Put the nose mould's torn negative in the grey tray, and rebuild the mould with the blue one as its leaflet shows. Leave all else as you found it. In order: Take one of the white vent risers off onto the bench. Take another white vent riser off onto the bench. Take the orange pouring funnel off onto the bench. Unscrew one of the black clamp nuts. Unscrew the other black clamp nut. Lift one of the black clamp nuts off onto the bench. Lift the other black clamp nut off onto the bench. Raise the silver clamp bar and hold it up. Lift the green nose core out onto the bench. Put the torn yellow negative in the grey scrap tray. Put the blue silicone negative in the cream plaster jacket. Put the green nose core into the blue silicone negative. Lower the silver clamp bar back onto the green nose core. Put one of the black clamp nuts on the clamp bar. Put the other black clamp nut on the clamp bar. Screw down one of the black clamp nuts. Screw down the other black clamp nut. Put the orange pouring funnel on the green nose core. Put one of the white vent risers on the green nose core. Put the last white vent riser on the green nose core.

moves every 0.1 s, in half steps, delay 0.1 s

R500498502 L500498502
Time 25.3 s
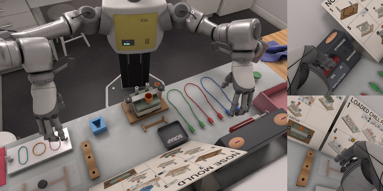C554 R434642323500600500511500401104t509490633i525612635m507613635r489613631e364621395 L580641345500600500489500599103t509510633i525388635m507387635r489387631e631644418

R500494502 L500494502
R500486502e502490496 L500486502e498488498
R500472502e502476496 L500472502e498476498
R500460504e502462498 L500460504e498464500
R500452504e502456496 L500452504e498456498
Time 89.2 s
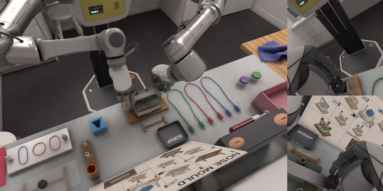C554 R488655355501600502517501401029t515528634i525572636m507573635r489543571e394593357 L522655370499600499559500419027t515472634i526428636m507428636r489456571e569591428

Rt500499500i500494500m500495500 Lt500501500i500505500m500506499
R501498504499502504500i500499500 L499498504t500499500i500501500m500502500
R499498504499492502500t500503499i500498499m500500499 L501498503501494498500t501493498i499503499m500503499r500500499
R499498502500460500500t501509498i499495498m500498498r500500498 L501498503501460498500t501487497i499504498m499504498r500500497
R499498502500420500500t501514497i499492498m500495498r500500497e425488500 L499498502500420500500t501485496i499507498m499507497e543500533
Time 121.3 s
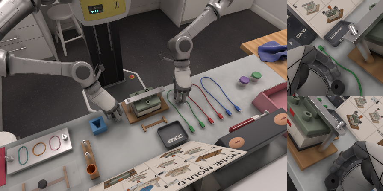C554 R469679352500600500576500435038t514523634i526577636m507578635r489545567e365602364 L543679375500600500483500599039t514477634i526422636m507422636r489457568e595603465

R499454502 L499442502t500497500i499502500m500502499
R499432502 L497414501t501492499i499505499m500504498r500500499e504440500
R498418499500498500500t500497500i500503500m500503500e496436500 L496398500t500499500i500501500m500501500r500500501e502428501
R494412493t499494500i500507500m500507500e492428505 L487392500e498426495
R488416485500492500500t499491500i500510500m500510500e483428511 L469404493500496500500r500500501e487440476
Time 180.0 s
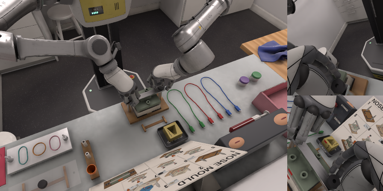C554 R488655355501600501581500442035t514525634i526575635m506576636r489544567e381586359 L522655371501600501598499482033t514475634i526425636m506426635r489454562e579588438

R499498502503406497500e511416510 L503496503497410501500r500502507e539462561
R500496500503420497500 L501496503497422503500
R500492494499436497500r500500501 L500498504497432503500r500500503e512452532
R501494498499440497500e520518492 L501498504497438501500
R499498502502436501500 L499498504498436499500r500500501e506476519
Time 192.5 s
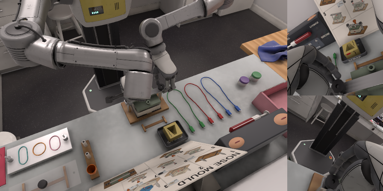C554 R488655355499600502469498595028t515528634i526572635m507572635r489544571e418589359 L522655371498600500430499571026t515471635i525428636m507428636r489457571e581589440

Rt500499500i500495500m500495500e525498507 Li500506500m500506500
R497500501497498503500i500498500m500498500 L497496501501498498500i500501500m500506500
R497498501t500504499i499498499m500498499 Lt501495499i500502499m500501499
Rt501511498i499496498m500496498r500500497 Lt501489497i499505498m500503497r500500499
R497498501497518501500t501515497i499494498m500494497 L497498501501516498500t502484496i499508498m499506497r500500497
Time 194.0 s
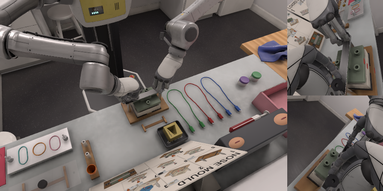C554 R488655355499600503588500547021t515531634i526568635m506568635r489545562e388579359 L522655371501600501561499579021t516468634i526430635m506432635r489455562e590577456

R497498501499560497500t500513497r499501499e496430516 L499496502498560499500t501487497r500498499e490514479
R497498501499556497500t500513497r499501499 L499498504500554500500t500486496i498510497e501552481
R498500506501552498500t500512497i498492498e491480507 L499498504502552501500t501486496i498509497
R499500508500556500500t500512497e459562491 L499498504502558501500t501486496
R498500506500572500500t500513496e450606484 L497498503500572500500t500487496i498510497
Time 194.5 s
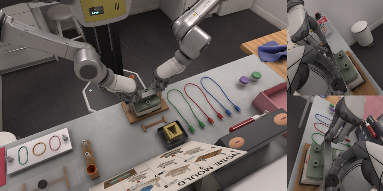C554 R488655355500600503600500495021t515531634i526569635m506568635r488546560e384564363 L522655371500600500593500538020t516468634i526430636m506432635r489453560e588578451

R496500505499588497500t500513496 L497498503501586498500t500487496
R498500506497600497500t500513496 L499498504501596498500t500486496
R501500504499604497500t500512497e546550485 L499498504503602499500t500485496e435536421
R500498504498606499500t499512497 L501498503503606499500t500485496
R500498504499608502500t500508498i499495499m500497499e601518486 L501498503501608498500t500491498i499505499m500503499e419514419
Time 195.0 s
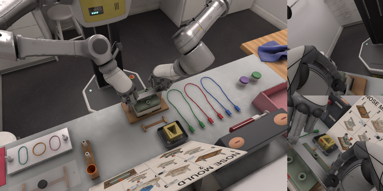C554 R488655355503600501562499422021t515531634i526569635m506567635r488546560e382585359 L522655371499600499590500456021t515469634i525431635m506433635r489453560e579589437

R501498503499610502500t500502500i500499500m500499500 L500498504501608498500t500498500i500501500m500501500
R500498504499592504500t500501500i500501500m500501500 L499498502501590496500t500501500i500499500m500499500
R500498504499548504500t500501500i500502500m500502500 L499498502500546496500
R501498503499494504500t500500499i500502500m500502500e504494500 L501498503500494496500i500499500m500498500e494496498
R499498502499440502500i500502500m500502500e448488502 L501498503500442496500t500500499i500499500m500498500
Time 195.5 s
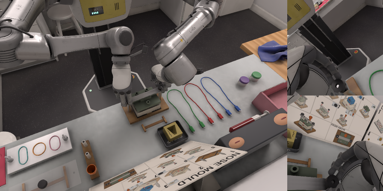C554 R488655355503600499497499400024t515529634i527570635m506569635r488546560e402589357 L522655371499600500542500409024t515471635i525429636m506432635r489453560e564592423

R499498502499406502500t500497499i500504500m500504500 L499498502501406498500t500503500i500496500m500495500e552492545
R497500503500392500500t499496500i500504500m500504500 L501498503500392500500t499505500i500495500m500494500r500502504
R497496501500392500500m500503500e406484512 L504496501498392499500r500503507
R497500503501394498500t500499500i500502500m500503500r500499503 L503500503498394499500t500501500r500503507
R499498502501396498500t500501500i499501500r501498506e457458514 L502498501497398501500t500499500r500501506e555474569
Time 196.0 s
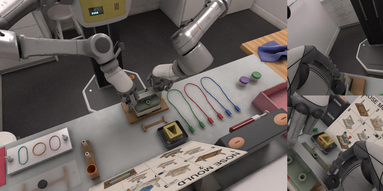C554 R488655355501600501574500432033t514525634i527575635m506574635r488546560e383585359 L522655371501600500596499471035t514476634i525425636m506425635r489456565e577589436

R499498502501402498500m501502500r501497507 L502498501497406503500r500500504
R500496500501410496500r501498507e527402512 L502496501497414503500r500500503e531456554
R499494497501428496500r500499505e547408511 L501498503497428503500
R500492496501442498500e532470501 L501496503497438501500
R500496500500444500500r500500502e513542488 L499498502498442499500
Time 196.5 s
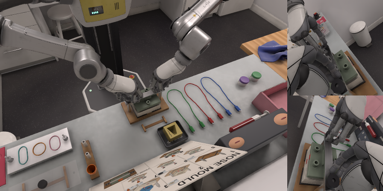C554 R488655355501600502600499505034t515526634i526575635m507576635r489543570e383567362 L522655371501600501589499546034t514475634i525424636m506425635r489457571e587578451

R501498504502438501500 L497498503498438499500e508484520
R499498504502432501500 L494498504497434501500e521532525
R502496505502424501500 L496500505497424501500
R502498505502414501500 L499500504496412501500
R501498504502406501500e583556488 L497498501496404501500
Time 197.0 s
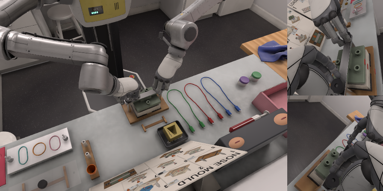C554 R488655355500600502579499562034t515526634i526575635m507576635r490543571e387580359 L522655371501600502545498589034t514475634i525424636m506425635r489457571e591578456

R499498504501400503500 L496496500496398500500
R499498502499396502500e613524501 L496496500498394499500
R501500503499394502500i500499500m500499500 L496498501498392499500t500498500i500502500m501501500
R501498504499392504500t500503500i500496500m500496500 L496496501499392497500t501495500i500506500m501504500e438516413
R499498504499394504500t501504500i500495500m500495500 L497496501499394497500t501494500m500505500
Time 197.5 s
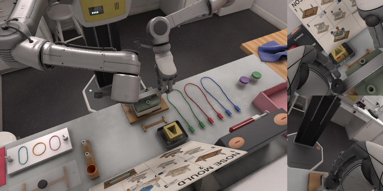C554 R488655355500600502507498600033t515526634i526575635m507576635r490543571e410589357 L522655371499600501462499593033t514474634i525425636m506425635r489457571e586590446

R499496502499428504500i500495500m500495500e569506515 L496496501499430496500t501495500i500506500m500505500
Rt500503500i500495500m500495500 Lt500500499i500506500m500505500
R499498504499498504500t500498500i500495500m500495500 L496496500499498497500i500502499m500505500
R497500503499506502500t500499500i500499500m500499500 L497496501499506497500t501496499i500503499m500501500
R497500501500538500500t500505499i499498499m500499499r500500499 L497498501500538500500t501489498i499505498m500502498r500500499
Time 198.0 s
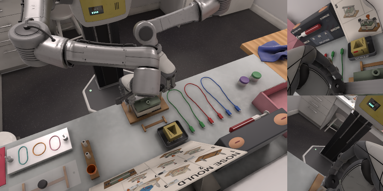C554 R488655355497600501458498591024t515529634i526569636m507569636r490543571e423590360 L522655371500600500422500563024t515472634i526431636m507431636r489457571e577592435

R498500499498580499500t501511498i499495498m500496498r500500497e445496488 L497498501500580500500t502484497i499507498m500505497r500500497e545488557
R497498501500602500500t501514497i499493498m499493497 L499498504500602500500t502484496i499508498m500506497
R497496501501608498500t501512497r500500497e404490488 L499496504499608502500t501484496r500500497e554484579
R498498499501606498500t501513497i499493498m499492497r500500497 L499498502499608502500t501486497r500500497
R498496499501604498500t501513497r500500497e404476501 L499498502497606501500t501486497r500500497e531468556
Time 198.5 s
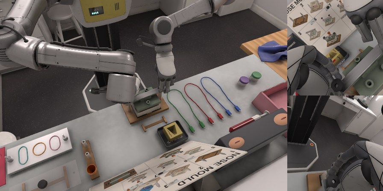C554 R488655355497600502533499594022t515531634i526568635m506569635r490543568e407589357 L522655371501600501488499599022t515469634i526431636m507431635r489456567e587589448

R497496501501598496500t500513497r500500497 L499498502499600504500t501486496r500500497
R498496499499592496500t500513497r500501497e428456510 L499498502501596504500t501486496r500499497
R498496499499584497500t500513496r500501497 L499498502499586504500t501486496r500499497
R498498499499576497500t500513496r500501497 L502498501499574502500t501486496r500499497e479454477
R498498499499570497500t500513496 L500498500500566500500t501486496r500499498e489508477
